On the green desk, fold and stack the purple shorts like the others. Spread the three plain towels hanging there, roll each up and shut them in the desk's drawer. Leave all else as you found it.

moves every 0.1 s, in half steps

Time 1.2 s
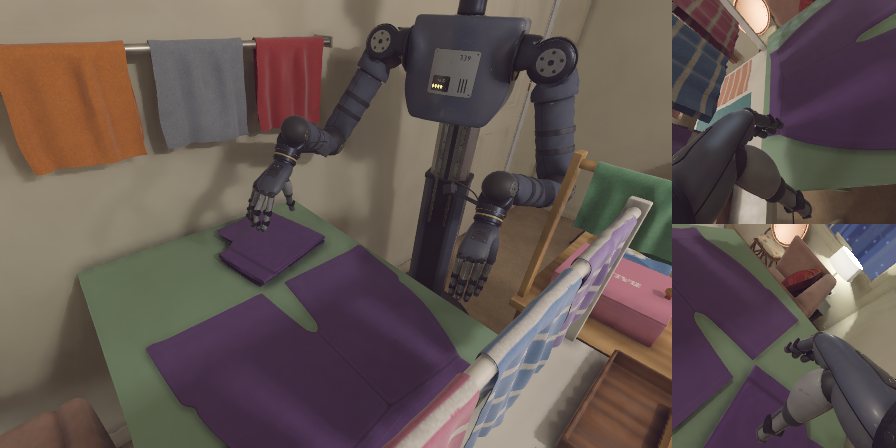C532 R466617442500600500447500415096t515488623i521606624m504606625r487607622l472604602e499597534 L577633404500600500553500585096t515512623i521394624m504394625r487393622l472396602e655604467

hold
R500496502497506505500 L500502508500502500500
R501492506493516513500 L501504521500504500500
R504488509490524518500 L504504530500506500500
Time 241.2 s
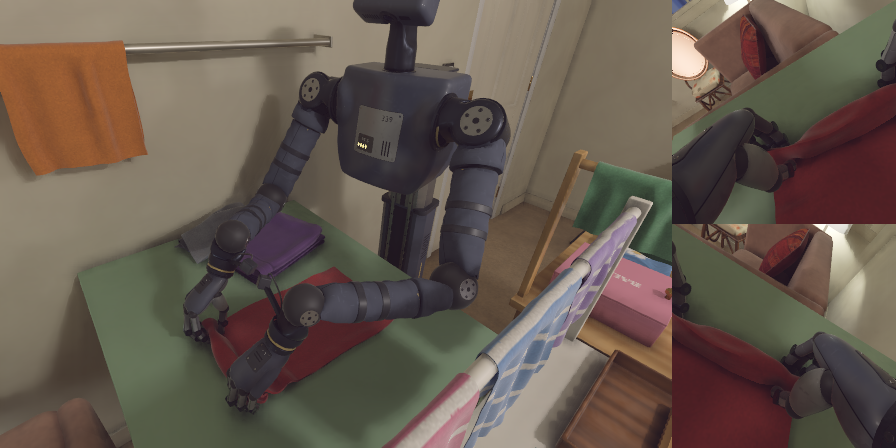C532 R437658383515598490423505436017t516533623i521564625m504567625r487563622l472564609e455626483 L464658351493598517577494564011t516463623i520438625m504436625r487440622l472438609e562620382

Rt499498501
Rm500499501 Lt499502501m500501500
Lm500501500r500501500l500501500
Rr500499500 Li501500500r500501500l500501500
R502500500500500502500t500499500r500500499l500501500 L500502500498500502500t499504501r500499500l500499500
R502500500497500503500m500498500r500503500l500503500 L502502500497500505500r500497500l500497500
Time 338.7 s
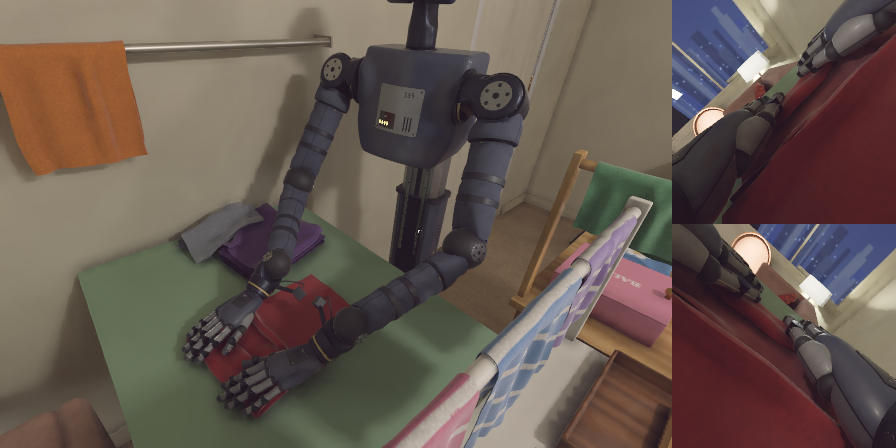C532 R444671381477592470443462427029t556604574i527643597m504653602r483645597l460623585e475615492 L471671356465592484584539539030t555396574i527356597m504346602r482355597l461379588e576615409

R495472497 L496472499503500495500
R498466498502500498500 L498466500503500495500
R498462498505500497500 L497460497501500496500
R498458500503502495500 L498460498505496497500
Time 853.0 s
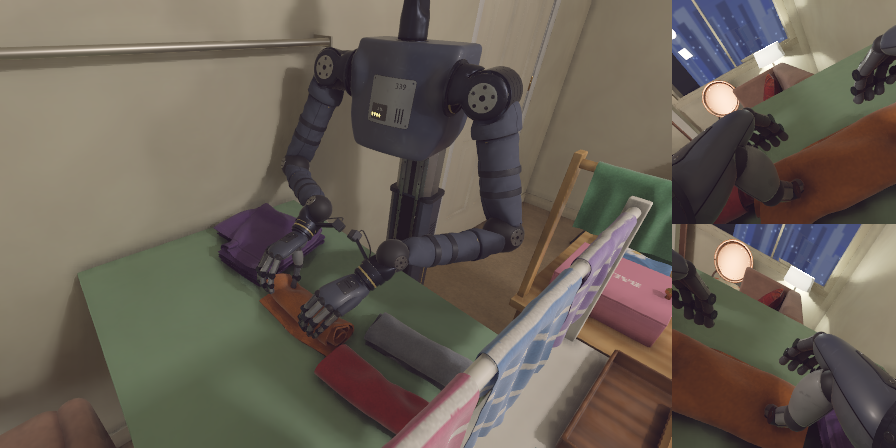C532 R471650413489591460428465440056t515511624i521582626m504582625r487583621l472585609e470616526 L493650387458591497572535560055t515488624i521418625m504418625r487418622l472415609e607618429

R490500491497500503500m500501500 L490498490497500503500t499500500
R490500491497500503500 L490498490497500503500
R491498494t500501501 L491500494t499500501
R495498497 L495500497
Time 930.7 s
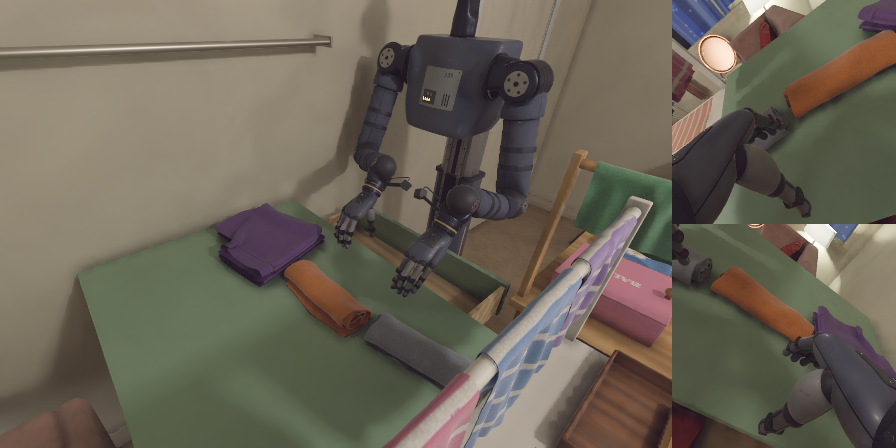C532 R520646459502599488423493436089t515494625i521599625m504599625r487600622l472600605e532618562 L548642413490599503573505568096t515511623i521396625m504395625r487396622l473400605e633621476

B540500500
B527500500
B512500500
hold
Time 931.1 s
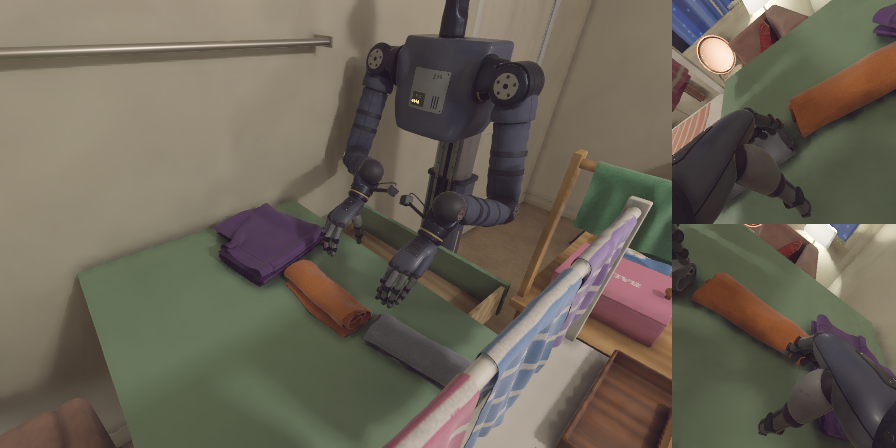C532 R512646453502599488423494436089t515494625i521599625m504599625r487600622l472600605e523618554 L540642407491600503573505568096t515510623i521396625m504395625r487396622l473400605e623621468

hold
hold
hold
hold
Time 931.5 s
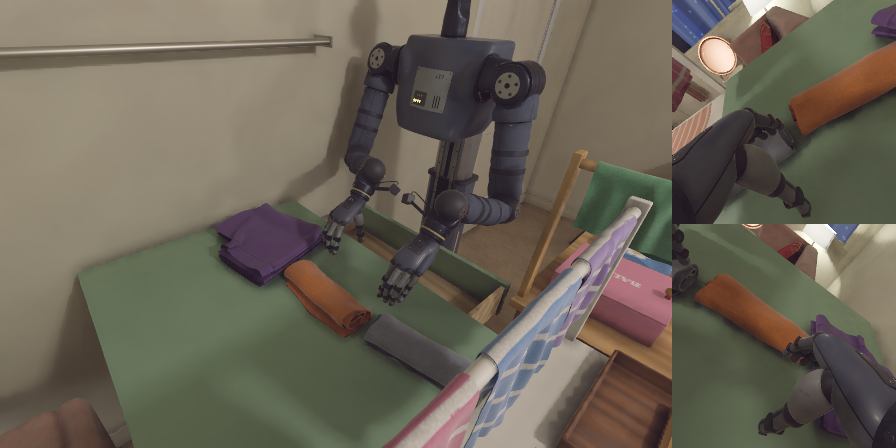C532 R512646453502599488423493436089t515494625i521599625m504599625r487600622l472600605e523618554 L541642407490599503573505568096t515510623i521396625m504395625r487396622l473400605e623621468

hold
hold
hold
hold
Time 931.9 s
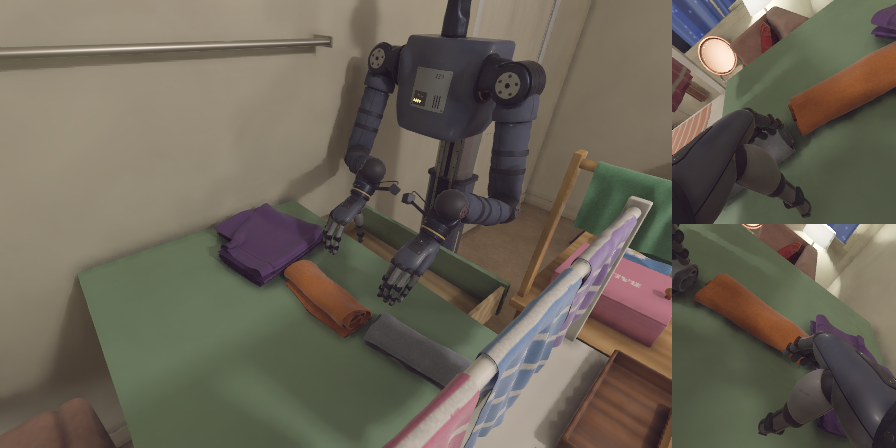C532 R513645454502599487423493436089t515494625i521599625m504599625r487600622l472600605e523618554 L541642407490599503573505568096t515510623i521396625m504395625r487396622l473400605e623621468

R484490463500500498500t500498500i500503500m500503500r500503500l500502499 L506498464500496498500i500499500r501499500l499496498
R469482427499500494500t500496499m500505500r500505500l500503498 L516494432501494496500t500501500m500499500r501498500
R466480416499500494500t500496499i500504500e476466425 L518496422501492494500i500499500
R470484423499500494500t501496499i500503499m501504500r500503500l499503498e458458433 L517498426501492494500t500502500m500498500l500498499
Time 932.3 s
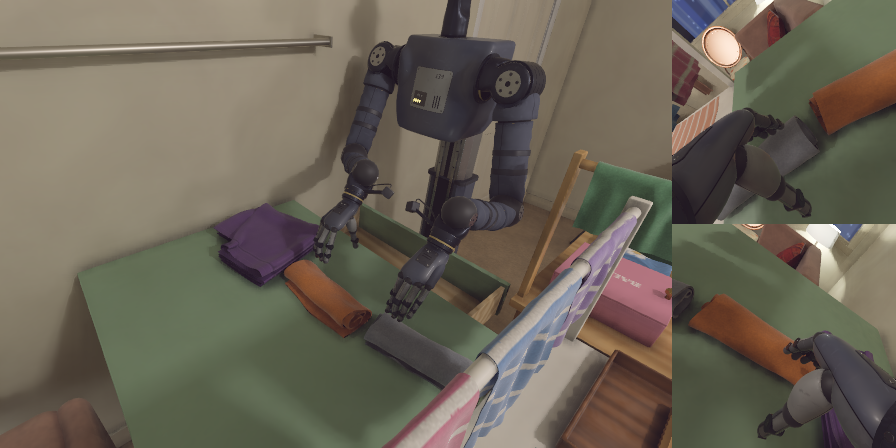C532 R507642439505599488423496436096t515491624i521604625m504604625r487604622l473600605e520614542 L545641394493600503570502572096t515511623i521396625m504395625r488394622l472396603e621619461

R472488434499500494500t501497499i500503499m501503500r501503500l499504498e450454441 L515496436501492494500
R476492443499500494500e452452448 L512498445501492496500i500499500
R479496448m500501500r500501500e463454455 L512500449500494498500
R483502449498500498500e477458458 L513504452500496498500
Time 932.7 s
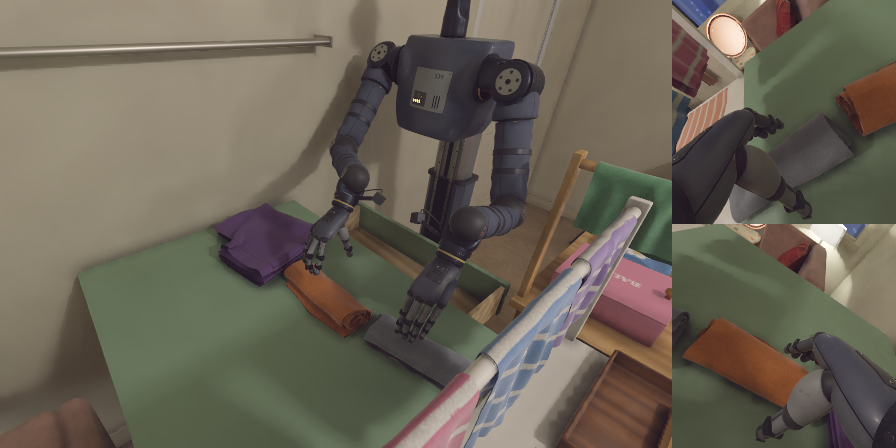C532 R502641426509599488423499436096t516488623i521604625m504606626r488607622l472604603e510603530 L547641381496600504566499575096t515512623i521395625m504393625r488394622l472396602e619616452

R488506454e484462462 L512508456
R489508458498500500500e488464464 L511510461500498498500
R490512465496500499500e491468469 L508512467500496498500
R492512472e496472472 L506514473
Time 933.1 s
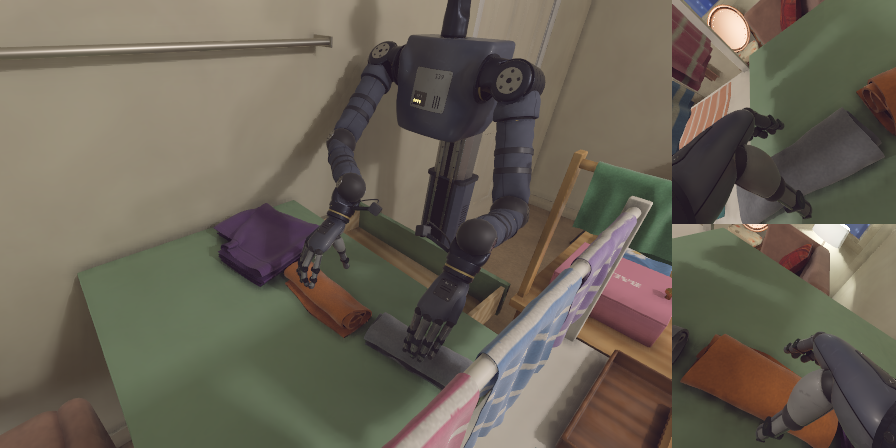C532 R499643417510599486423499436096t515488623i521605625m504606626r487607622l472604602e507595521 L549644373497600505565498576096t515512623i521396625m504393625r488394622l472396602e617614447

R495508485e498482483 L504510484
Re499494494
R500498500
hold
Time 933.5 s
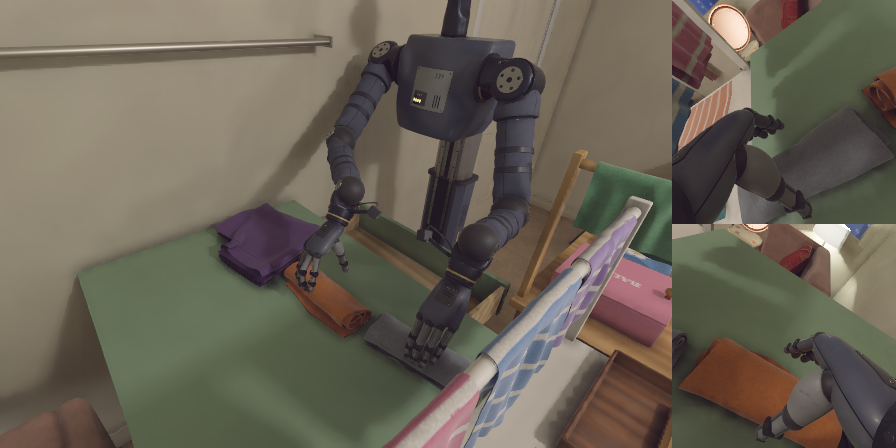C532 R499644416510598486423499436096t515488623i521605625m504606626r487607622l472604602e507592519 L550644371497600505565498576096t515512623i521396625m504393625r488394622l472396602e617613446

hold
hold
hold
hold
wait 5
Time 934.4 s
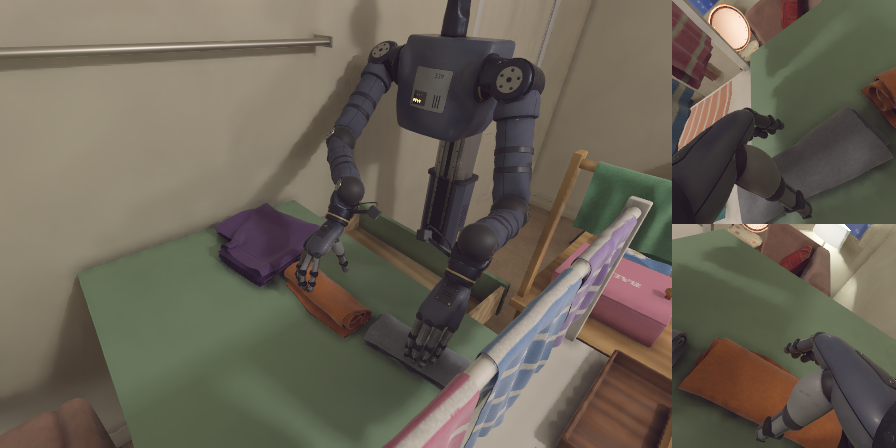C532 R499644415510598486423499436096t515488623i521605625m504606626r487607622l472604602e507592519 L550644372497600505565498576096t515512623i521396625m504393625r488394622l472396602e617613447

R500518500e498498498 L500518500
R500536500e497494495 L500536500
R500542500e497492493 L500542502
R500540500e500492492 L500538500
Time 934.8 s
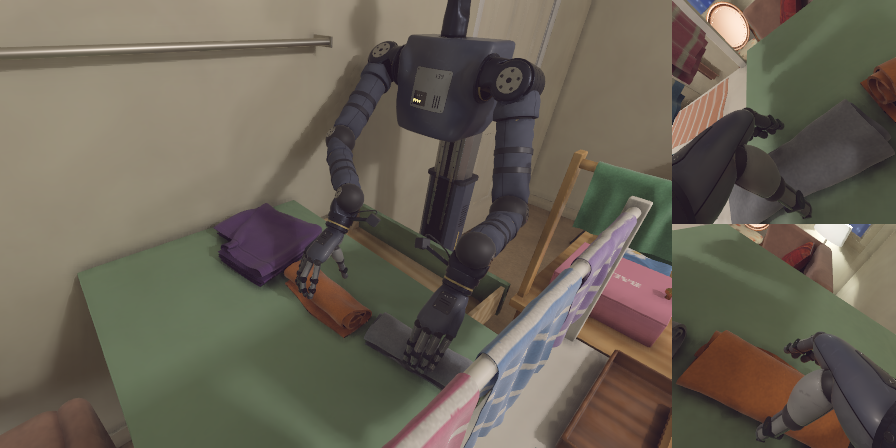C532 R499650415510599486423499436096t515488623i521605625m504606626r487607622l472604602e507591518 L550651372497600505565498576096t515512623i521396625m504393625r488394622l472396602e617614448

R500534500e500492492 L500534500
R500528502e498490491 L502530500
R500522502e499492494 L502522500
R500512500t500502501i500499501m500498500r500498500l500499501e499494494 L500512500t500498501i499500500r500502500l500501501
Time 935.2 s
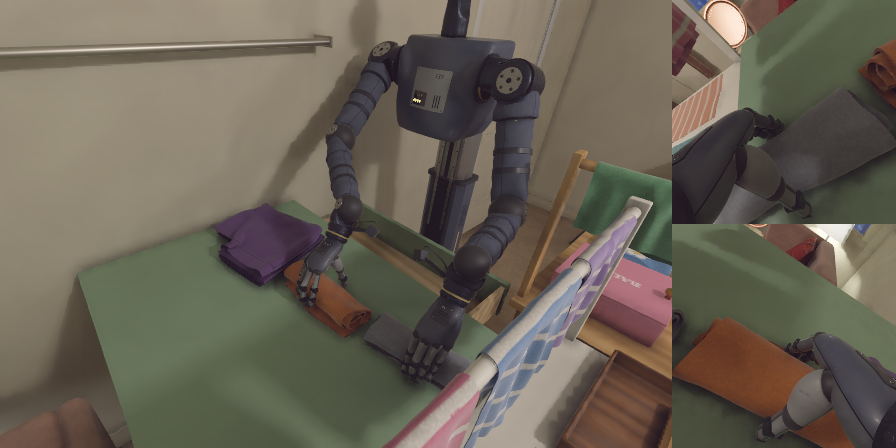C532 R499657416510598486423498436096t515488623i521605625m504606626r487607622l472604602e507589517 L550657371497600505565498576096t515512623i521396625m504393625r488394622l472396602e617614449

R500506500e497494495 Lm500503500
Rt500504501i500497501m500496500r500496500l500498501e495492495 L498500500t500496501i500503501m500504500r500503500l500503501
R498500500t500507502m499500500r500494500l500496502 L498500498t500495501m500502500r500503500l500502501
R496500499t500511502i499495501m500499500 L497500497t500491502i500506501m500502500r500504500l500503502
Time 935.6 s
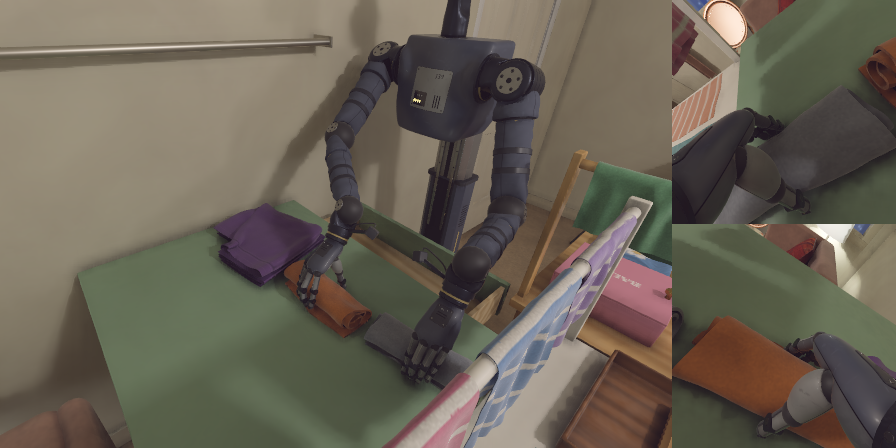C532 R499658415510598486423498436095t515493624i521602625m504604625r487602622l472601604e506588516 L550658371497600505565498576095t515508624i521398626m504397625r488397622l472399604e617614449

R497500497t500501500i500497500l500499501 L497498497t500498500i500503500m500504500l500500501
R497500497t500503500i500499500m500498500r500498500l500499501 L497498497t500498500i500503500m500505500r500504500
R495500497t500508501i500497501m500496500r500497500l500498501 L497500495i500501499m500505500l500503502
R495500495t500514502i500494502m500495501 L497500495t500498500i500501500m501500500r499505500l500504502
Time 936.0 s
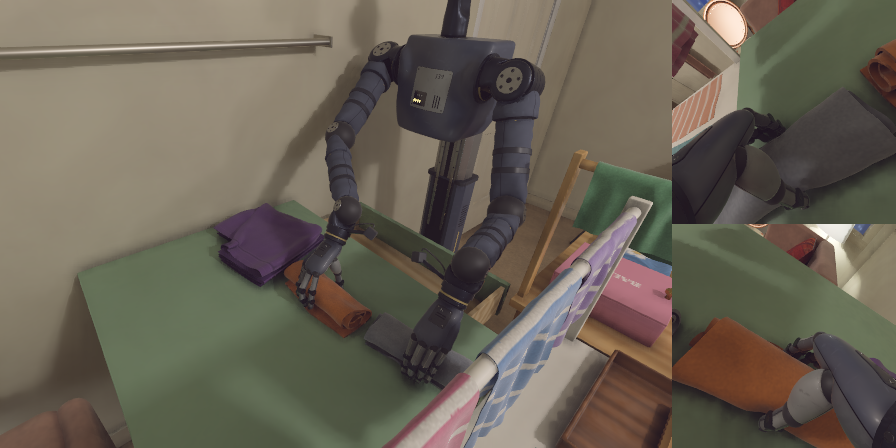C532 R498658415510598486423498436086t515499625i521599626m504602625r487598622l472598605e506587515 L549658371497600505565498576086t515504625i521403626m504401625r488402622l473401605e616614448

R495500495t500512501m500496500r500498500l500498501 L495500495t500493501i500503500m500501500r499505500l500504502
R497500497i500496500m500497500 L495500495t500497500i500504500m500505500
R497502497r500499500 L495500495t500498500m500505500r500503500l500503501
R495502497t500503499i500498499m500498500r500498500l500499500 L495500495t500499499i500503500m500505500r500504500l500504502
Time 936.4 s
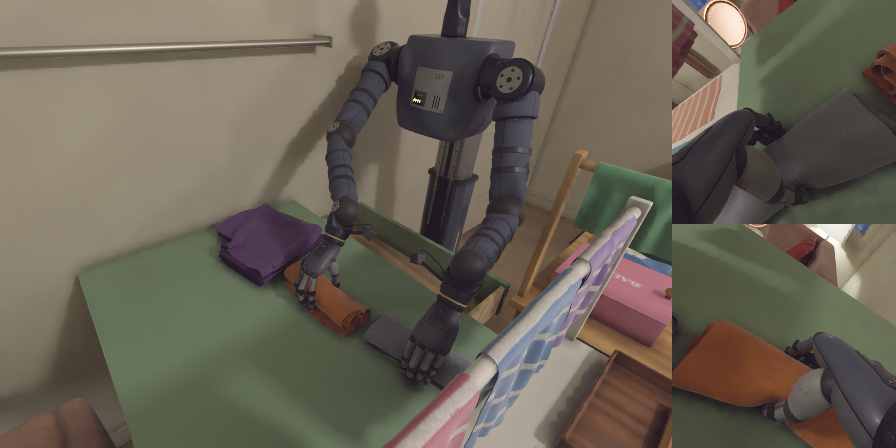C532 R497658414510598486423498436069t515510626i521592627m504597625r487596622l472596606e507587514 L548658369497600505565498576078t515500625i521407626m504406625r487407622l473406607e615614447

R495500497t500503499m500498500r500497500l500498501 L497500495500500498500i500504500m500505500
R497500497t500504499i500497500m500497500r500497500l500498501 L497500495t500497500m500505500r500504500l500504501
R497500497t500505499i500496500m500495500r500495500l500496502 Lt500495500i500504500m500505500r500503500
R497500497t500506499i500494499m500494500r500494500l500495502 L497500497i500504500m500505500r500504500l500504501
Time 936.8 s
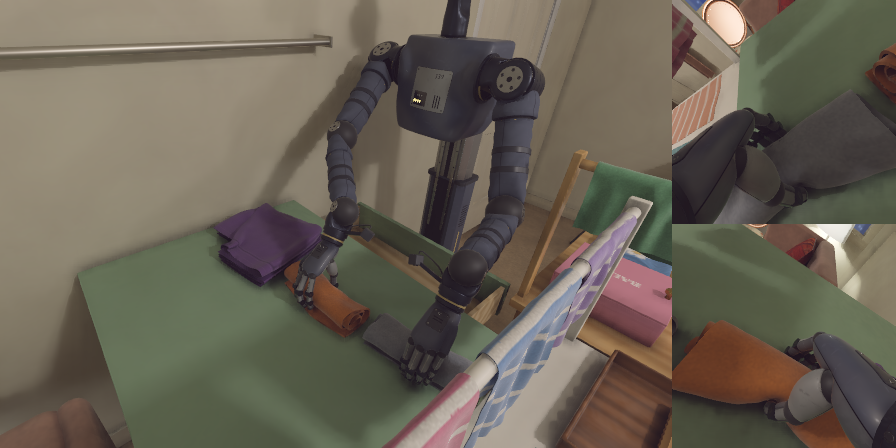C532 R496658413510598486423498436062t515515625i521589627m504594625r488592622l473594608e508586513 L547658368498600505565497576071t515497625i521411626m504411625r487412622l473411609e614613446

Rt500507499i500493499m500493500r500493500l500494502 L497498497t500496500i500504500m500504500r500503500
Rt500508499i500493499m500492500r500492500l500493501 L497498497t500496500i500504500m500505500r500505500l500504500
R498502498t500509498i500492499m500491500r500491500l500491500 L498500498t500496500i500504500
Rt501509498i500492499m500491499r500491500l500492499 L498500498t500496500i500504500m500505500r500505500l500504500
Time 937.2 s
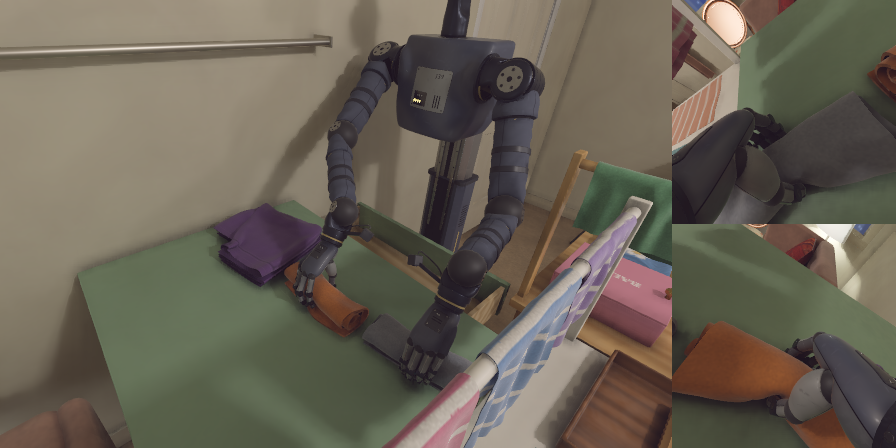C532 R496658413510598486423498436044t515523624i521580625m504585625r488583622l473584610e508586513 L547658368498600505565498576061t515493624i521416626m504417625r487417622l473415609e613613446

R498500500t500506499i500493500m500492500r500492500l500493500 L498500498t500495500i500504500
Rt500502500i500496500r500494500l500495500 Lt500495500i500505500m500504500r500504500l500504500
R496500499t500498500i500499500r500497500l500498500 L498500500t500495500m500503500
Rt500495501m500498500r500499500 L496500499t500495500i500505500m500504500r500504500l500504500
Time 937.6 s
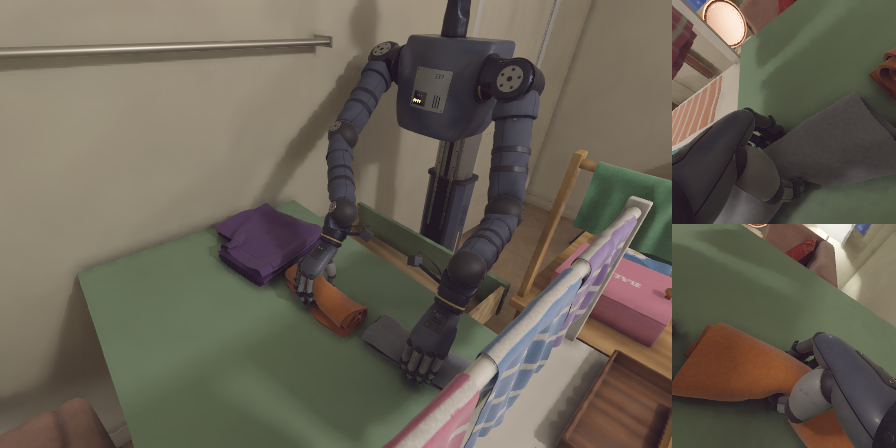C532 R495658412510598486423498436035t516526623i521574625m504577625r488575622l473576609e509586512 L546658367498600505565498576052t515488624i521421626m504421625r487421622l473420609e613612445

Rt499493501i500501500r500501500l500501500 L498500498t500495500
Rt499497501i500499500m500496500r500498500l500499500 L498500498t500495500i500505500m500505500r500505500l500504500
R498500500t500504500i500498500m500499500r500495500l500496500 Lt500495500
Rt501511498i500495499m500499499 L498500500t500495500
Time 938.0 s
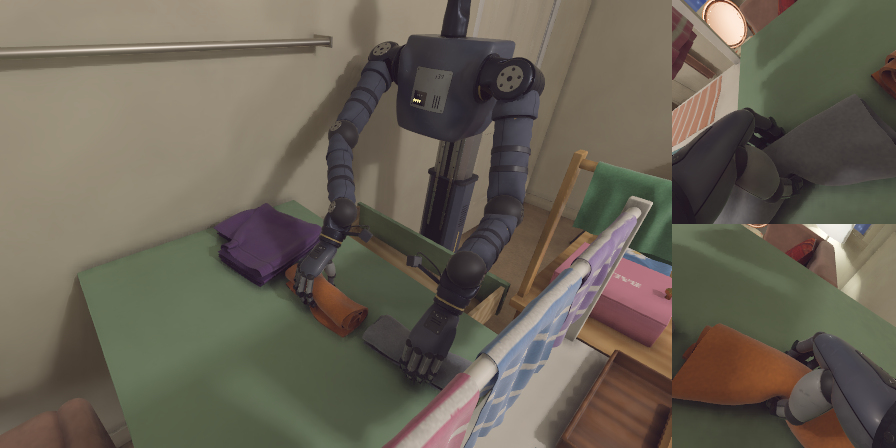C532 R495658412510598486423498436038t515521624i521574625m505574625r488573622l473575609e509586512 L546658367498600505565498576043t515484625i521426626m504426626r487426622l473424609e612612445

Rt501515497i500493499m500498499r500496500l500496500 Li500503499r500506500l500506500
Rt500510498 Lt501491499i500506499m500503499r500507500l500507500
Rt500507499r500498500l499498500 L500500500t501486497i500509498m500505498
Rt500507498i500495499m500497500r500497500l499498500 Lt501485497i500508499m500505499r500504499l500503500
